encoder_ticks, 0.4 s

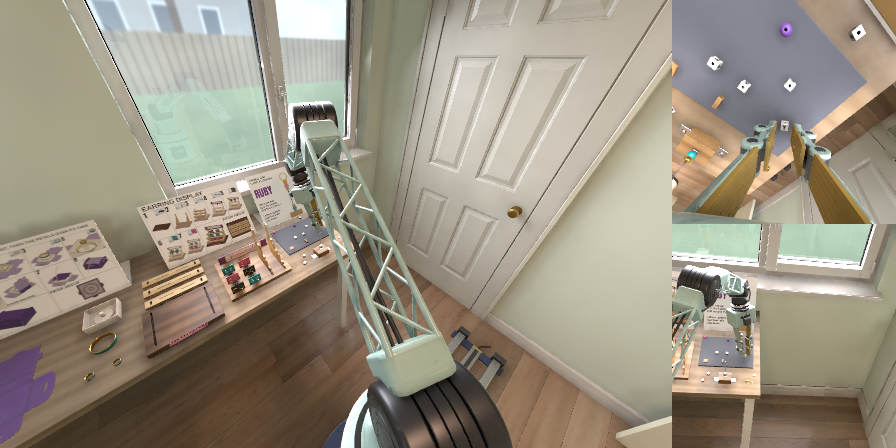R joints 19 63 67 -15 63 -44, 879 -380 47, -26 -16 -95, 55 -83 -1, 26. Torso joints 146. Base. Camera 48 156 790, 62 -50 -60, -62 -78 0
2267,2761,2805,1875,2762,1543,26,146,0,0,2048

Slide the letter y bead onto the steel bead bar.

2226,2839,2668,1774,2952,1599,26,146,0,0,2048
